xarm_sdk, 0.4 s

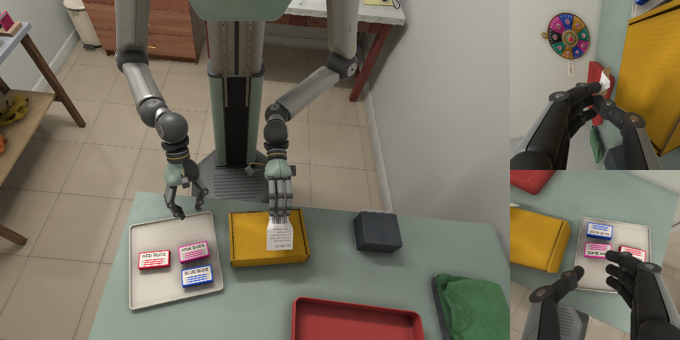R 522 -166 177, 57 8 -82, 30 -95 11, 32, tips 0 -26 145, 23 24 147, 0 24 147, -23 24 147. L 547 89 180, 94 -3 -34, -34 0 -94, 0, tips 0 6 144, 23 -1 145, 0 -7 147, -23 -2 144. Base. Camera 883 -53 942, -53 9 -84, 9 99 6
right.set_servo_cartesian([521.8, -165.9, 177.3, 172.1, -34.1, 22.1])
right.set_gripper_position(217)
right.move_thumb(0.0, -25.7, 144.8)
right.move_index(23.0, 24.2, 146.6)
right.move_middle(0.0, 24.1, 146.6)
right.move_ring(-23.0, 24.1, 146.9)
left.set_servo_cartesian([547.0, 89.1, 180.2, -109.6, -0.4, -91.9])
left.set_gripper_position(0)
left.move_thumb(0.0, 6.3, 144.2)
left.move_index(23.0, -0.5, 144.8)
left.move_middle(0.0, -7.3, 146.9)
left.move_ring(-23.0, -2.1, 144.5)
base.move(0.0, 0.0, 0.0)

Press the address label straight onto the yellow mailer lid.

right.set_servo_cartesian([561.9, -77.6, 166.3, 169.5, -31.7, 35.2])
right.set_gripper_position(218)
right.move_thumb(0.0, -25.9, 144.7)
right.move_index(23.0, 24.3, 146.5)
right.move_middle(0.0, 24.2, 146.6)
right.move_ring(-23.0, 24.5, 147.1)
left.set_servo_cartesian([543.6, 68.3, 140.7, -109.0, -0.3, -90.4])
left.move_thumb(0.0, 1.3, 141.9)
left.move_index(23.0, 0.0, 144.4)
left.move_middle(0.0, 0.9, 143.5)
left.move_ring(-23.0, -2.5, 144.4)
